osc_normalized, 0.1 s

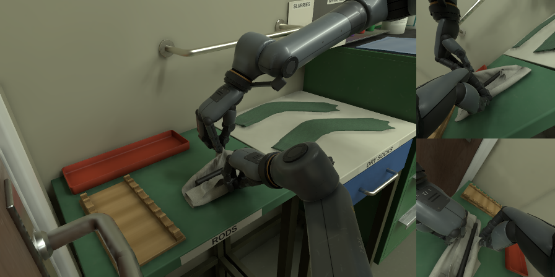R 538 83 93, 5 -2 -100, 30 95 0, 0, tips 16 38 125, 24 50 125, 6 50 126, -13 48 121. L 471 83 19, 40 -5 -92, -91 12 -40, 0, tips 15 -45 121, 24 -49 125, 6 -49 124, -13 -48 121. Camera 125 480 425, 66 -58 -48, -69 -72 -7

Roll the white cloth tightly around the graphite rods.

[-0.022, 0.002, 0.009, 0.000, 0.000, 0.000, 1.00, 0.000, 0.000, 0.000, 0.000, 0.000, 0.000, 0.000, 0.000, 0.000, 0.000, 0.000, 0.000, 0.000, 0.000, 0.000, 0.000, 0.000, 0.000, 1.00, 0.000, 0.000, 0.000, 0.000, 0.000, 0.000, 0.000, 0.000, 0.000, 0.000, 0.000, 0.000]
